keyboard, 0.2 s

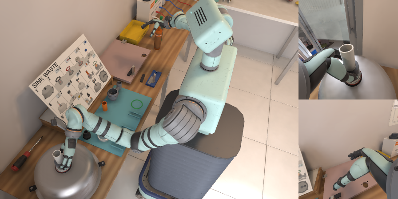R 35 782 1154, -72 57 -39, -48 0 88, 81, tips 13 -10 103, 18 89 104, 3 90 105. L -309 913 404, -53 82 -23, -39 0 92, 45, tips 13 -13 104, 20 -70 105, 5 -71 105. Base. Camera 1839, 5 77 63, 100 -6 0

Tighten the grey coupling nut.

L> s1 e19 x15
